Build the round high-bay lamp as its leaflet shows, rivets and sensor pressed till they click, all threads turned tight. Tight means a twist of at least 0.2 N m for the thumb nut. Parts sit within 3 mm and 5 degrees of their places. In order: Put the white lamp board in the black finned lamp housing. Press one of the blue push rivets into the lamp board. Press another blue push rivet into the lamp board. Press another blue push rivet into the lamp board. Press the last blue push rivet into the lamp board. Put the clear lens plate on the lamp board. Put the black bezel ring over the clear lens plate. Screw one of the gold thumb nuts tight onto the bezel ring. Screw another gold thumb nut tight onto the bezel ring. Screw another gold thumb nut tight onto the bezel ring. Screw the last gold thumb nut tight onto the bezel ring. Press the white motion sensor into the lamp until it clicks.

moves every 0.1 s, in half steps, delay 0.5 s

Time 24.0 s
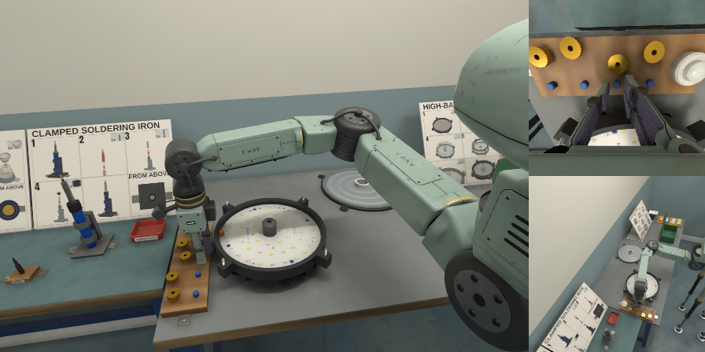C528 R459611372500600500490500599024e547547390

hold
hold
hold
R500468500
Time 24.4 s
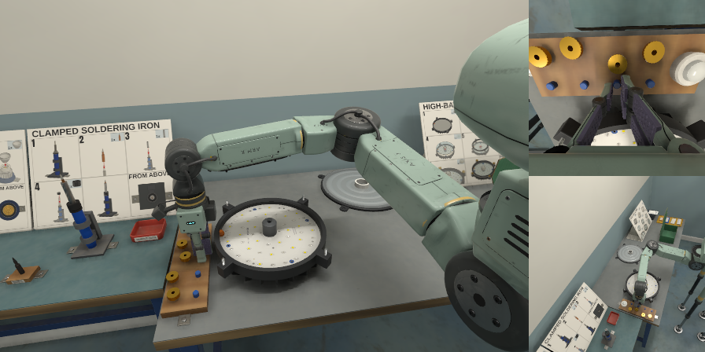C528 R459611372500600500490500599013e547547390

R500436500500504500500
R504406501500510500500
R512398501500516500500
R545422502500520500500
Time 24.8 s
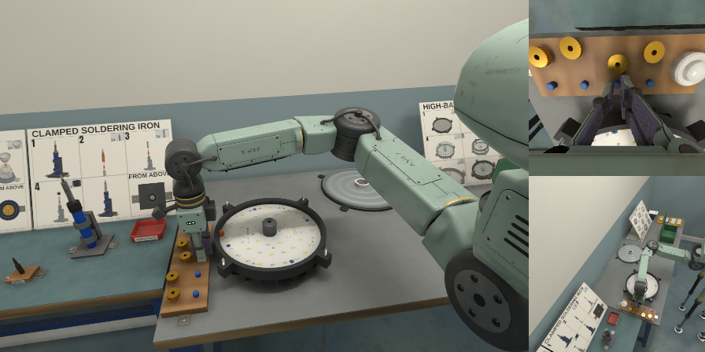C528 R459611372500600500490500599011e547547390

R576460501500520500500
R580498502498518500500
R566520501499514498500
R537534500499508498500
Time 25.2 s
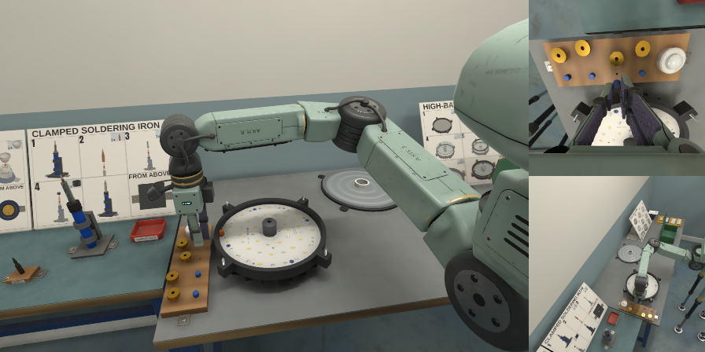C528 R459596372500600500495500600011e548541389

R514536501
R502522500
R500508500
hold
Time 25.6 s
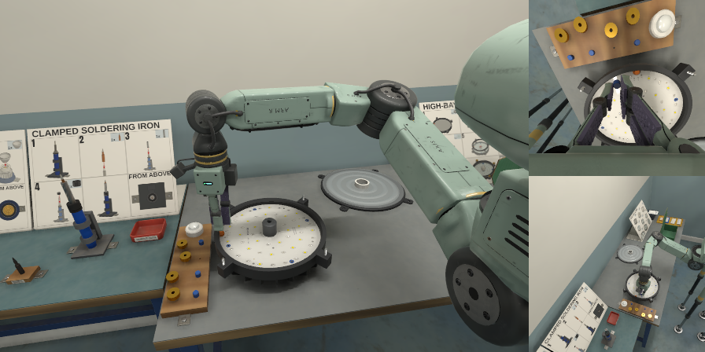C528 R472589372499600500508500600011e561534389

hold
hold
hold
hold
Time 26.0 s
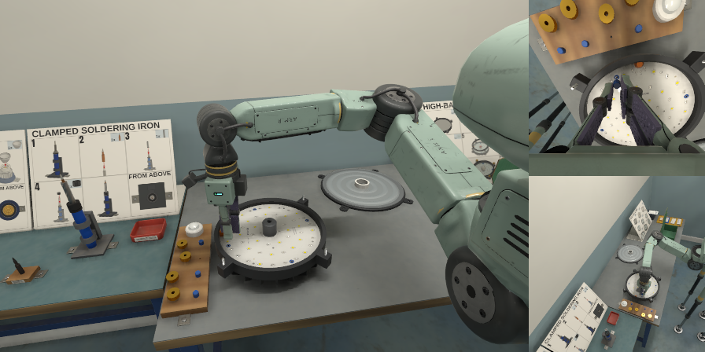C528 R477595372500600500511500599011e565537391

R500516500
R500530500
R500522500
R500508500
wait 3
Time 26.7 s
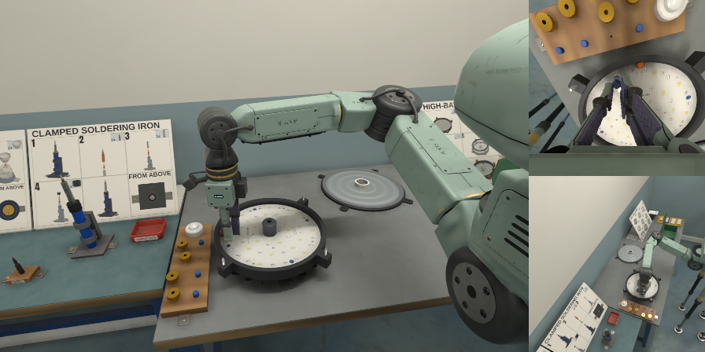C528 R477597372500600500511500599011e565537391

R500502500
R500504500
R500508500
R500512500
R500510500
hold
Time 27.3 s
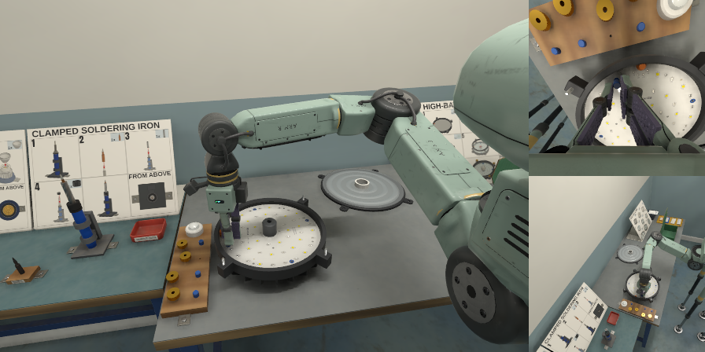C528 R477600372500600500511500599011e565538391

R500502500
hold
R500500500
R500502500
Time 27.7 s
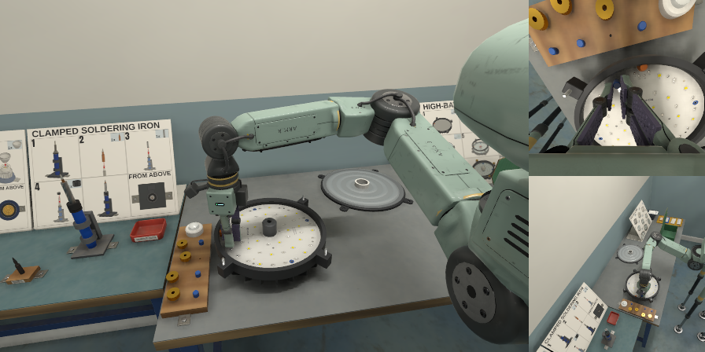C528 R477602372500600500511500599011e565539392

R500508500
R500512500
R500516500
R500520500
R500520500
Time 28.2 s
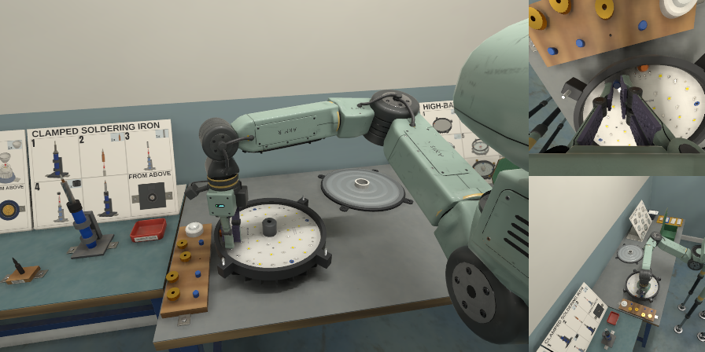C528 R477602372500600500511500599011e565539392

hold
hold
R500508500
R500496500
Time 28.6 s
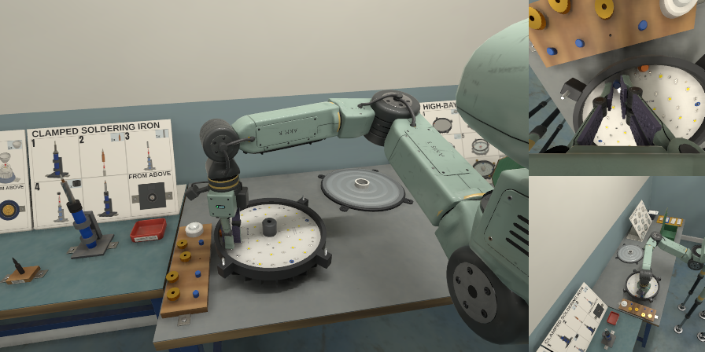C528 R477602372499600500511500599011e565540392

R500494500
hold
hold
R500500500
hold
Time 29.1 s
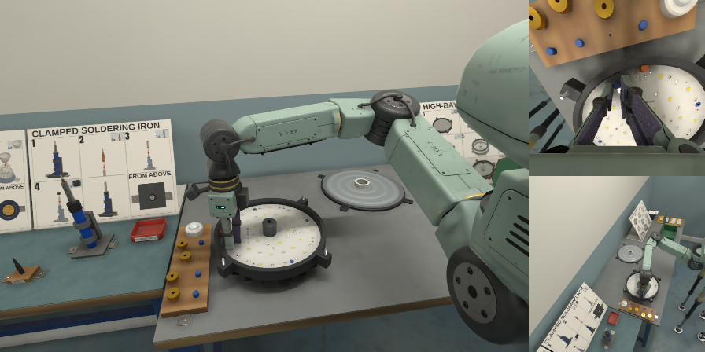C528 R477603372499600500511500599011e565540392

hold
hold
R500500500500500500510
R500500500500500500506
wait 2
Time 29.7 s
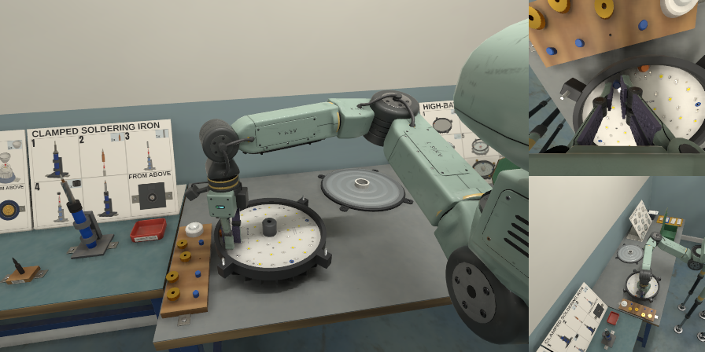C528 R477603372500600500511500599011e565540392

hold
hold
R500468500500498500500
R493438503500494500507
R462442520500482500500
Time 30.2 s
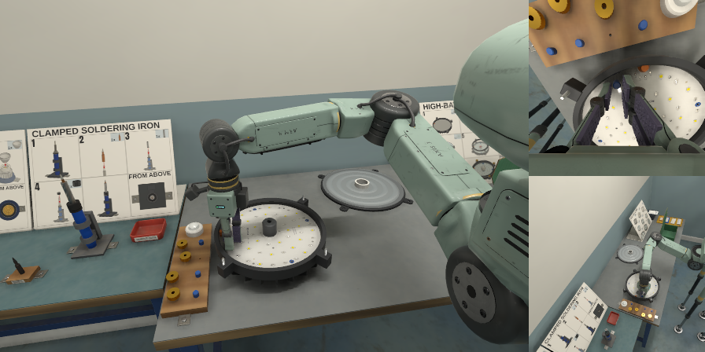C528 R477603372500600500511500599017e565540392

R425464538500468500500
R404488549500460498500
R406506550502460499500
R432536535502466500500
R465562518501472502500
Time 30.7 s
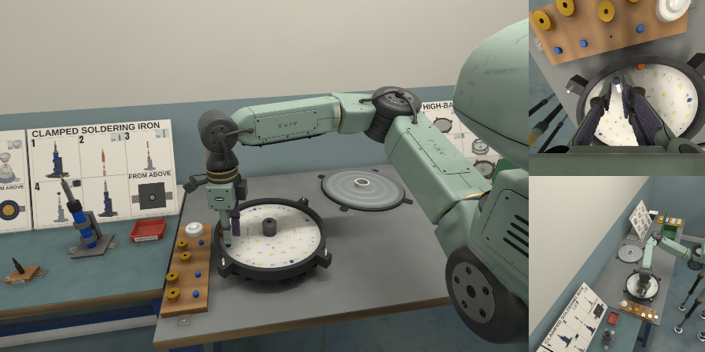C528 R476596373499600500509500600017e565537391

R488564507501482502500
R498546501
R500524500
R500508500500500500500
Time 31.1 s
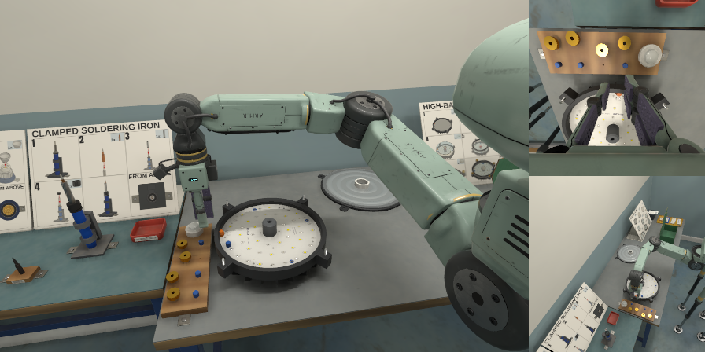C528 R458592382501600499483501598024e548540388

R500502500
hold
hold
hold
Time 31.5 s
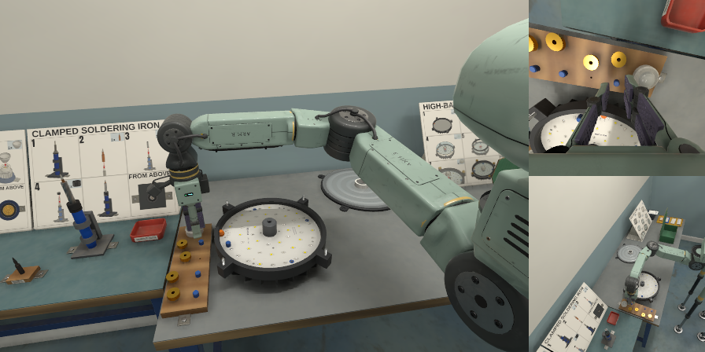C528 R454603384500600500469500595024e544546389

R500516500
R499532498
R499534498
R500526500
R500514500
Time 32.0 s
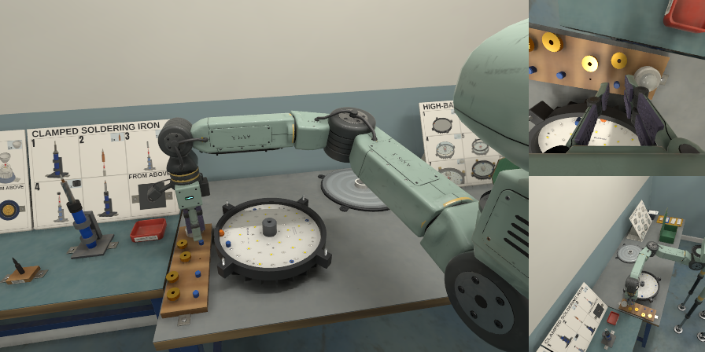C528 R454604384500600500469500595024e544547389

hold
hold
R500500500500500500476
hold
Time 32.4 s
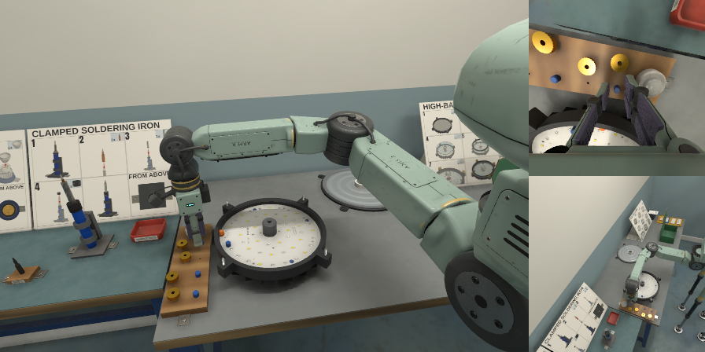C528 R453610384500600500469500595024e544549390

hold
hold
hold
hold
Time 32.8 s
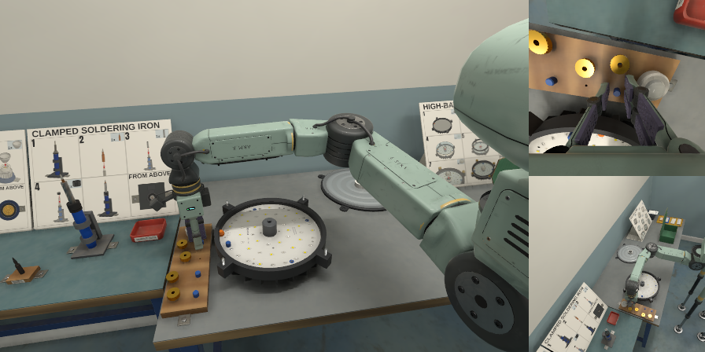C528 R453611384500600500469500595024e544550390

hold
hold
R500464500500498500500
R504426501500494500500
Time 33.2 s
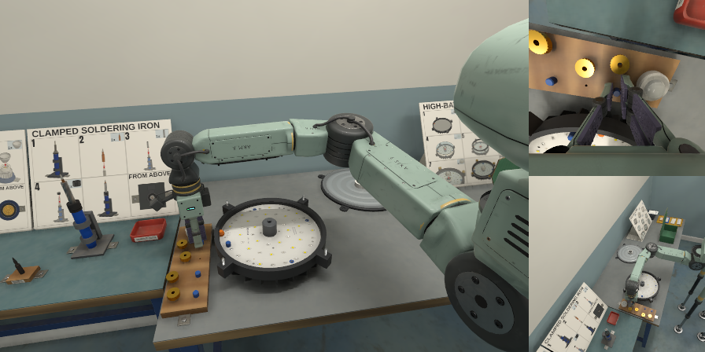C528 R453611384500600500469500595012e544550390

R518398502500486500500
R538396505500476500500
R576428510500472500500
R612470514499474498500
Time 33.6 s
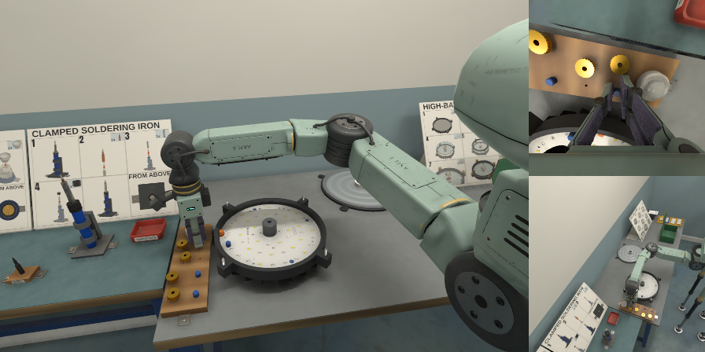C528 R454611384500600500469500595011e544550390

R628494516499474498500
R632500517499472498500
R630502516499472498500
R630502516499472498500
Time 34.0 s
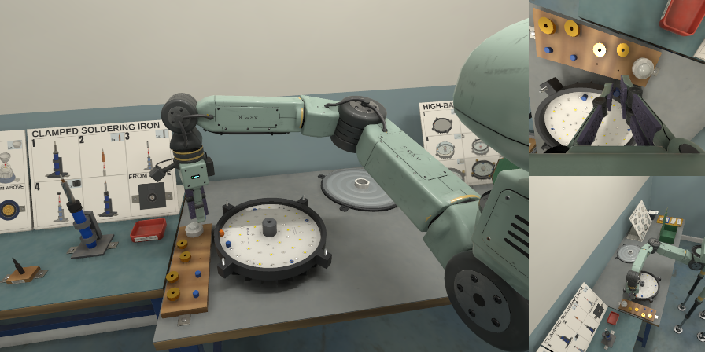C528 R460590385499600500456499590011e548541389

R630502516499474498500
R628504516499474498500e620532481
R608512513498476500500e601526474
R584524509499482498500e583502468
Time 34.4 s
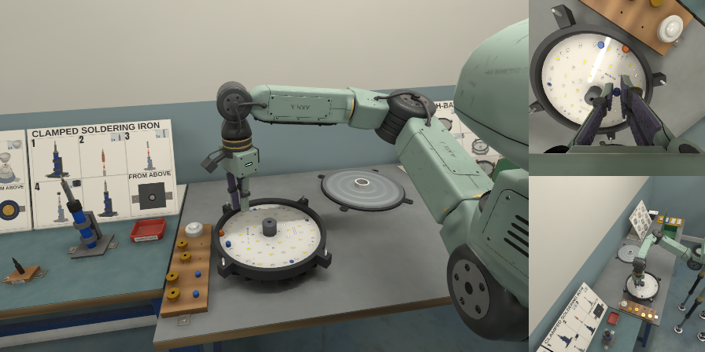C528 R487588388499600501439499579011e573540392

R552534504499488498500e553496475
R526536502
R510524502
hold
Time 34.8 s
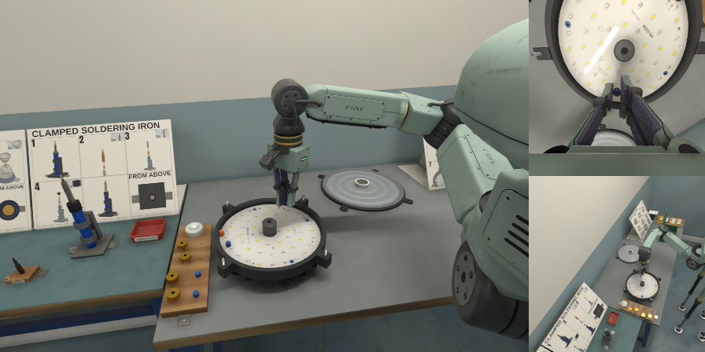C528 R514588392499600501425499566011e600544390

hold
hold
hold
hold
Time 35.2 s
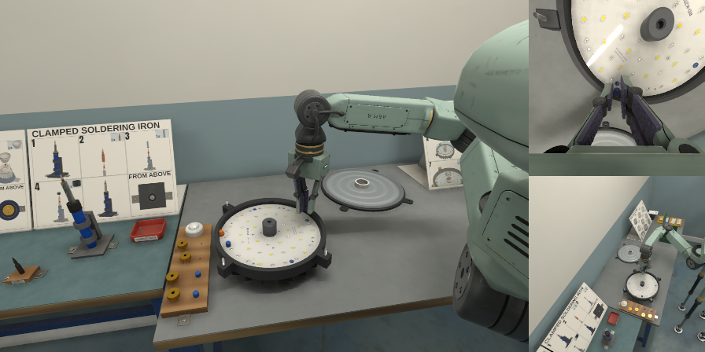C528 R524595393500600500420500560011e613546385

hold
R498518500
R498532500
R500524500
R500506500
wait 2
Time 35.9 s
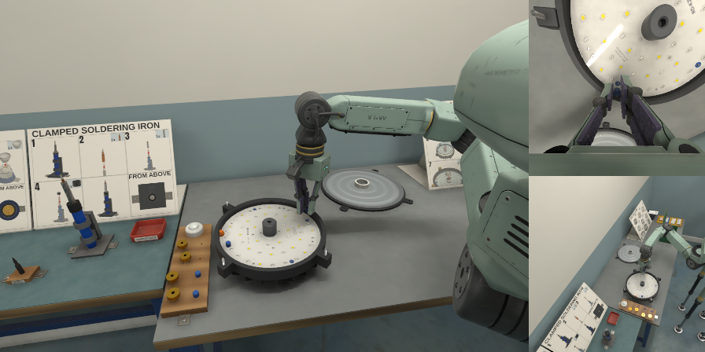C528 R524595393500600500420500560011e613546385

hold
R500502500
R500504500
R500508500
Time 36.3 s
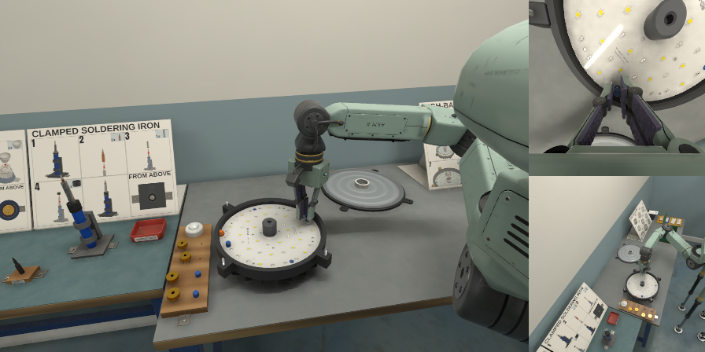C528 R524599393500600500420500560011e614548385

R500510500
R500512500
hold
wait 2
R500506500
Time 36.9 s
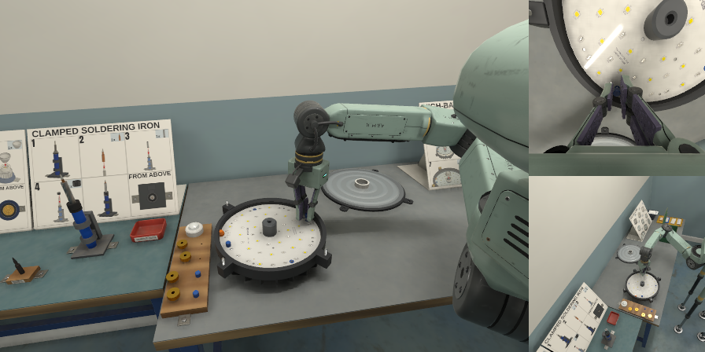C528 R524600393500600500420500560011e614549386

R500512500
R500516500
R500520500
R500520500
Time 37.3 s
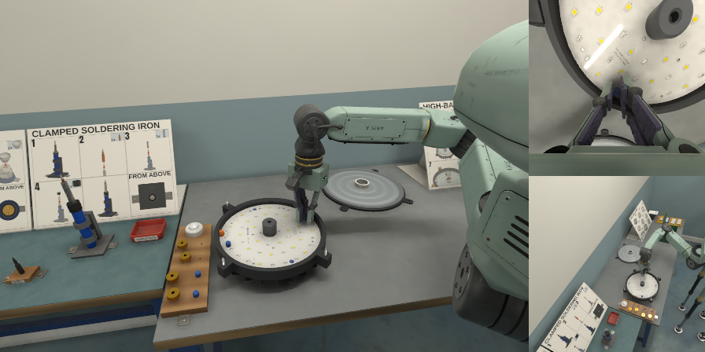C528 R524602393500600500420500560011e614549386

hold
hold
R500508500
R500498500
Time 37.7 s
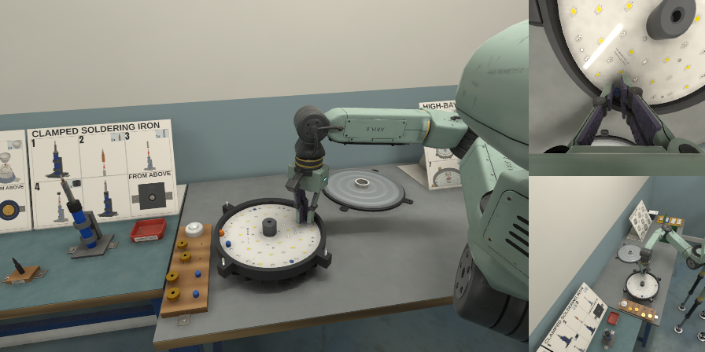C528 R524603393500600501420500560011e614550386

R500496500
R500494500
hold
hold
R500500500
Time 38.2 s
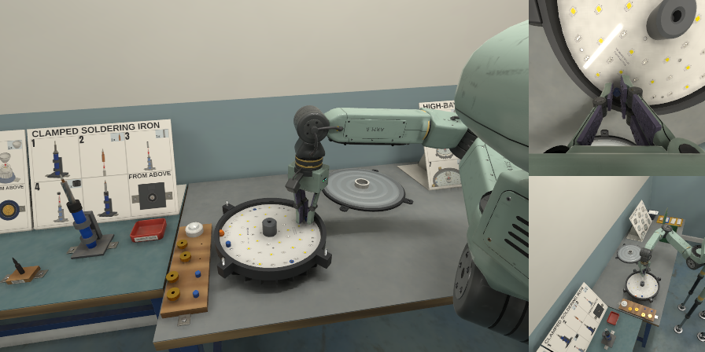C528 R524603393500600500420500560011e614550386

hold
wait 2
R500500500500500500510
R500500500500500500506
hold
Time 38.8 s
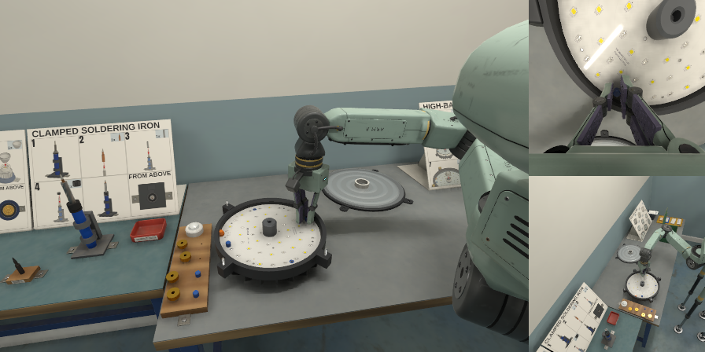C528 R524603393500600500420500560011e614550386

hold
hold
hold
R498466500
R489434495500498500507
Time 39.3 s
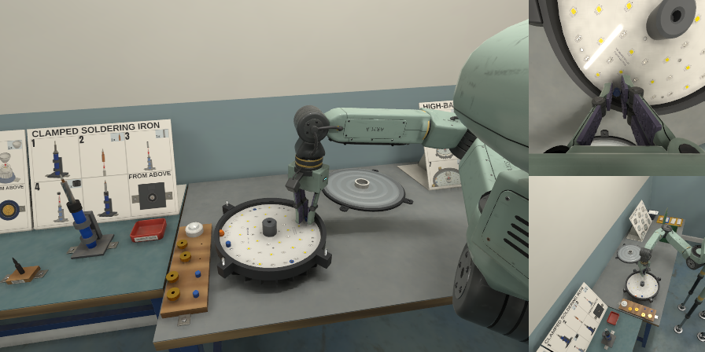C528 R524603393500600500420500560016e614550386

R451442474500492500500
R412468455500488500500
R393488446500488500500
R388496445500488500500
R388500443500486500500
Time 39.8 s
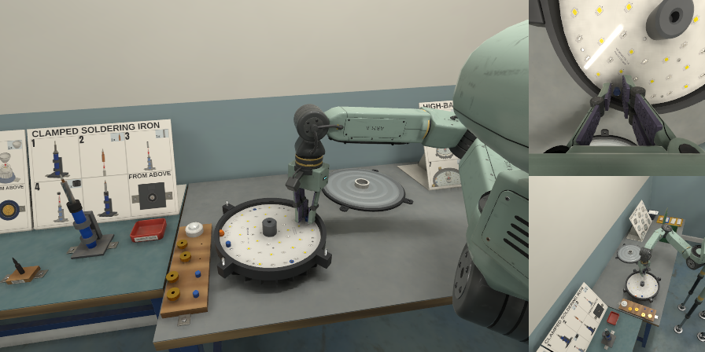C528 R524600393500600500420500560017e614548385

R388500443500486500500
R390500443500488502500
R392502444500488502500
R392506446500488502500
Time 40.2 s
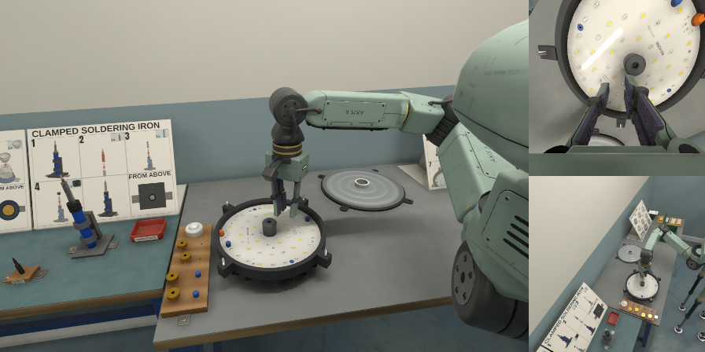C528 R508591385500600500416500554024e597542390

R399516450501488502500
R425538462501490502500
R456556477500492502500
R481556493500494502500
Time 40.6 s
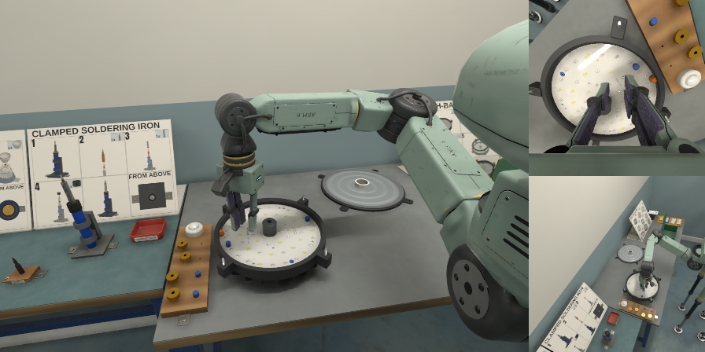C528 R486591374501600500411501546024e571539392

R494544499
R498526500
hold
hold
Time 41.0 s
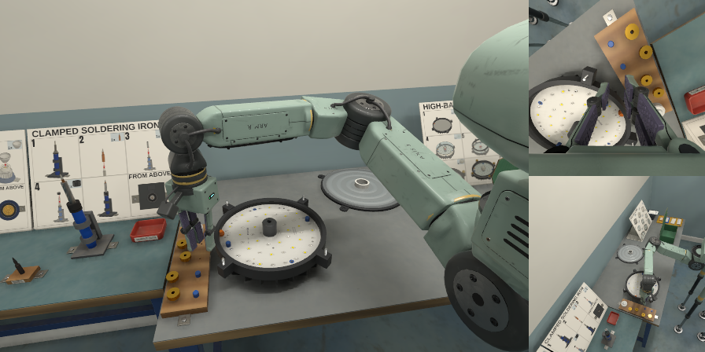C528 R464593362500600500408500538024e548540389

hold
hold
R498516500
R496532499
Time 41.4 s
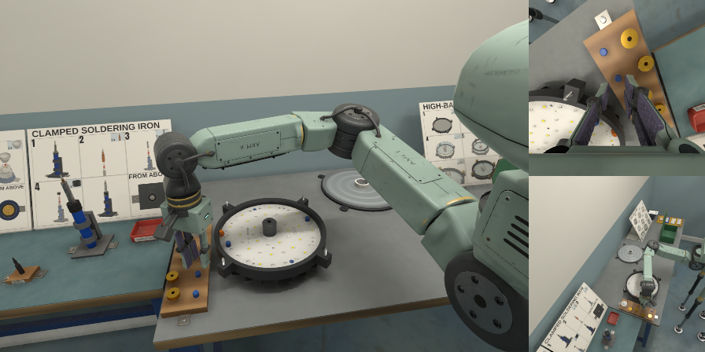C528 R460604360500600500406500535024e545545389

R498534500
R500526500
R500514500
hold
hold
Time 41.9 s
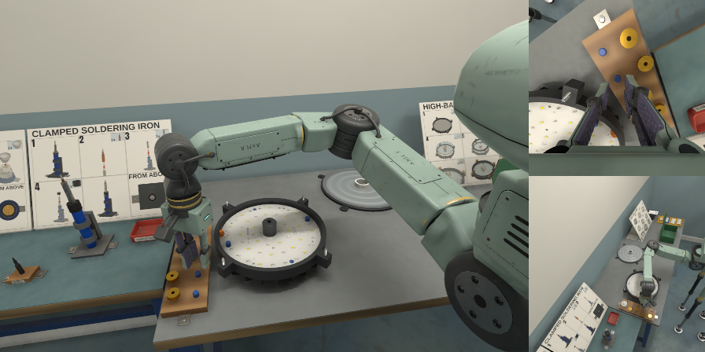C528 R460606360500600500406500535024e545546389

R500500500500500500476
hold
hold
hold
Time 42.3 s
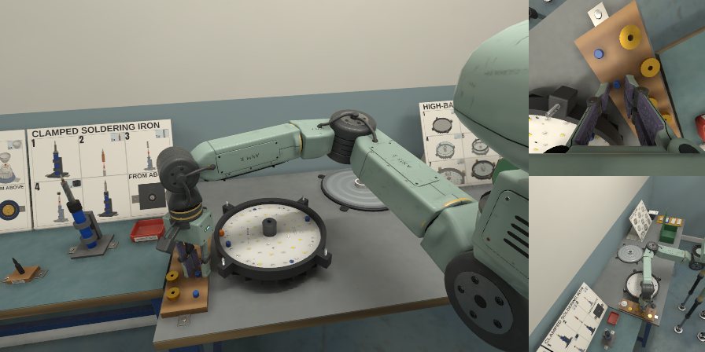C528 R459611360500600500406500535024e545548390

hold
hold
hold
hold
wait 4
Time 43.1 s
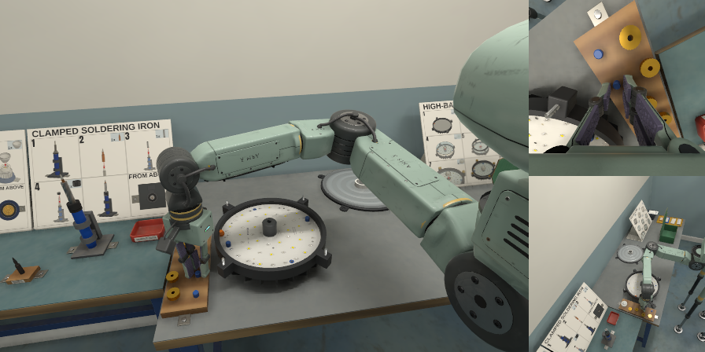C528 R459611360500600500406500535016e545548390

R500466500
R502430500500498500500
R512404501500492500500
R529398501500488500500
